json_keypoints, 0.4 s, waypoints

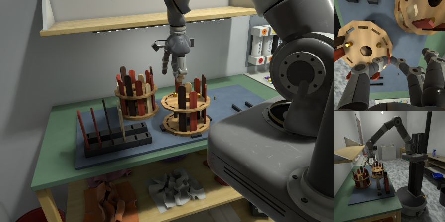R 628 -107 193, 7 -2 -100, 96 -27 7, 0, tips 0 -15 175, 30 94 177, 0 9 177, -30 94 177. Base. Camera -137 426 521, 76 -46 -46, -55 -84 -6
{"arm": {"points": [619.4, -105.0, 313.0, 618.2, -104.4, 192.6, 637.6, -109.9, 194.0], "thumb": [0.0, -14.5, 174.9], "index": [30.3, 94.2, 176.5], "middle": [0.0, 9.1, 177.1], "ring": [-30.3, 94.4, 176.7]}, "base": [0.0, 0.0, 0.000]}

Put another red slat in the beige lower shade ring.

{"arm": {"points": [619.7, -104.4, 311.6, 618.7, -103.7, 191.1, 637.9, -109.2, 192.6], "thumb": [0.0, -15.4, 174.8], "index": [30.3, 94.1, 176.6], "middle": [0.0, 10.2, 177.1], "ring": [-30.3, 94.4, 176.8]}}
